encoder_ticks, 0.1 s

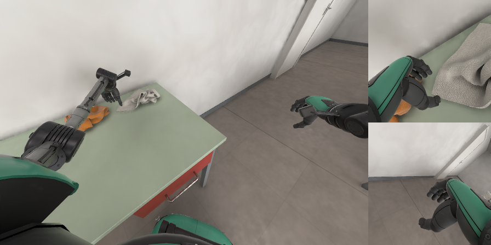R joints 26 48 -14 119 27 -67 33, 567 -266 962, 34 1 -94, 94 1 34, 54, tips 15 13 124, 21 81 126, 4 81 125, -12 82 121, -28 83 109. L joints 50 44 -16 57 14 -76 53, 584 599 859, -1 0 -100, -43 -90 1, 54, tips 15 -12 124, 21 -81 125, 4 -82 125, -13 -81 121, -28 -84 110. Torso joints 245. Base. Head 17 40. Camera 134 25 1297, 65 23 -73, 29 -96 -4
2345,2595,1883,3405,2357,1288,2427,54,15,13,124,21,81,126,4,81,125,-12,82,121,-28,83,109,2621,2554,1866,2696,2210,1179,2650,54,15,-12,124,21,-81,125,4,-82,125,-13,-81,121,-28,-84,110,245,0,0,2048,2244,2503

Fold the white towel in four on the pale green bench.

2345,2595,1883,3405,2358,1288,2427,54,15,13,124,21,82,126,4,82,126,-12,82,121,-28,84,109,2629,2532,1856,2644,2195,1223,2655,54,15,-12,124,21,-80,125,4,-82,125,-13,-82,121,-28,-84,110,245,0,0,2048,2243,2503
